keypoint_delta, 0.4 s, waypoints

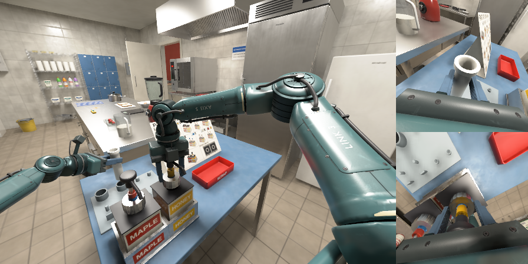R -87 305 382, 0 100 0, 91 0 42, 57. L -346 333 518, 42 37 83, 89 0 -45, 33. Base. Camera 496, 0 38 93, 100 0 0

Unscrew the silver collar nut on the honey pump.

R501500500557500462439499538 L500500500471500515529500485 B500500500
